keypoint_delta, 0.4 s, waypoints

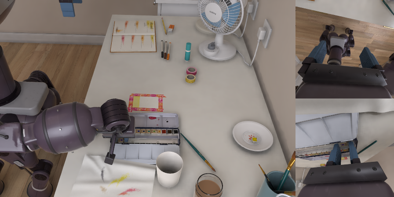R -86 718 627, 0 92 40, -100 0 0, 25. L -254 440 960, 0 100 0, -6 0 -100, 94. Camera 1485, 0 67 74, 100 0 0

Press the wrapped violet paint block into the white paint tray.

R499490500535500500465499500 L500500500
